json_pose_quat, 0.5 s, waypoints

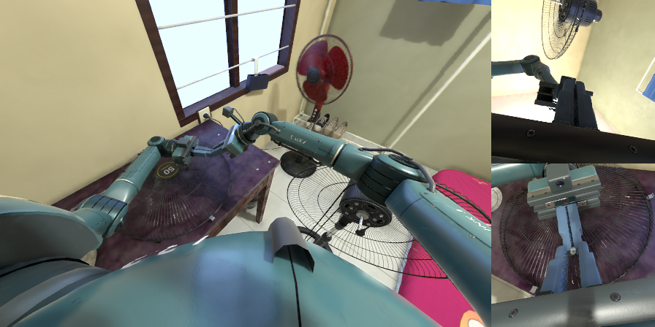R 496 200 987, -1 77 -64, 100 1 0, 15. L 496 221 970, 2 -100 1, 100 2 -1, 2. Base. Head 11 49. Camera 106 16 1395, 65 13 -75, 20 -98 0
{"right": {"position": [0.496, 0.200, 0.987], "rotation": [0.302, -0.638, -0.643, -0.298], "gripper": 0.015}, "left": {"position": [0.496, 0.221, 0.970], "rotation": [0.505, 0.490, 0.503, -0.501], "gripper": 0.002}, "base": [0.000, 0.000, 0.000], "head": [0.200, 0.850]}

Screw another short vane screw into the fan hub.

{"right": {"position": [0.498, 0.199, 0.989]}, "left": {"position": [0.497, 0.221, 0.970], "gripper": 0.000}, "head": [0.201, 0.847]}
